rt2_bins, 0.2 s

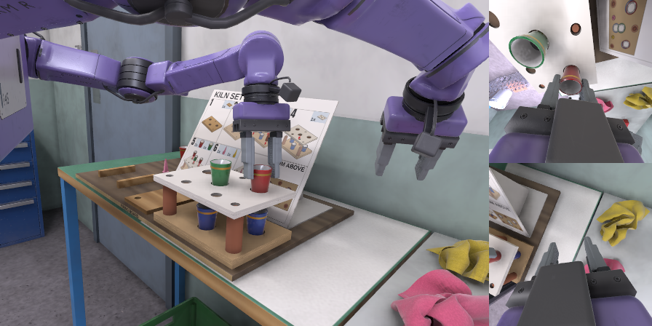R 697 -288 186, 34 45 -83, 80 -60 0, 52. L 519 -143 149, -2 -21 -98, 99 -12 0, 39. Base. Camera 246 -637 307, 42 87 -25, 91 -42 6

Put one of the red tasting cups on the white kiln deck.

0 128 128 128 128 128 128 113 128 128 128 128 128 128 92 128 128 128
